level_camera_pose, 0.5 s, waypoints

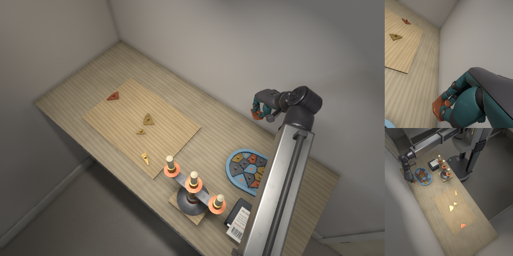R 253 709 465, 0 100 1, -43 0 90, 8, tips 15 37 122, 24 62 123, 7 59 123, -8 30 72, -17 31 65. Base. Camera 971, 1 87 49, 100 -1 0
R563677366500600501457500590008t500500500i500500500m500500500r500500500l500500500 B500500500

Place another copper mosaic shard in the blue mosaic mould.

R564714353500600500416500554004t500503499m500497499l501500500
